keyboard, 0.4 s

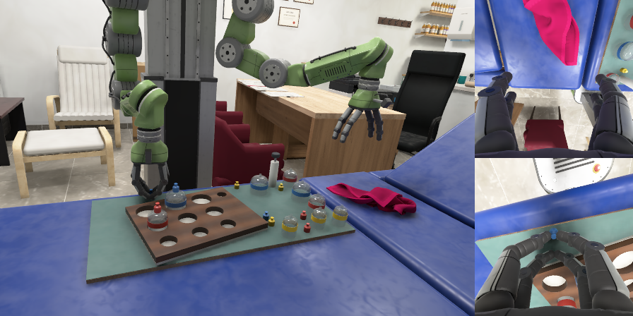R -209 395 769, 0 100 0, 98 0 19, 6, tips 18 -11 146, 18 11 146, -18 7 147, -18 -5 147. L 406 248 965, 0 100 0, -92 0 -38, 126, tips 18 74 147, 18 -74 147, -18 -74 147, -18 74 147. Base. Camera 1134, 3 34 94, 100 -7 0

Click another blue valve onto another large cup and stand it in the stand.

R> d11 r28 w3 x6 thumb 0 3 -1 index 0 -3 -1 middle 0 -4 -2 ring 0 4 -2
